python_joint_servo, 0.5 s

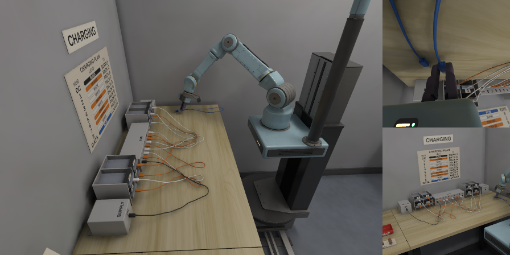R joints 51 54 29 96 -17 27 -61, 587 -259 42, 33 17 -93, -47 88 0, 13. Torso joints 527. Base. Camera 555 1024 707, -1 -84 -54, -100 3 -2
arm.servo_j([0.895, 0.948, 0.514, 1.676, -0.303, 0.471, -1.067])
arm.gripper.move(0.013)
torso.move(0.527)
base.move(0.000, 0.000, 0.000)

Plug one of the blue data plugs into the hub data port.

arm.servo_j([0.839, 0.801, 0.504, 1.747, -0.252, 0.488, -0.949])
arm.gripper.move(0.000)
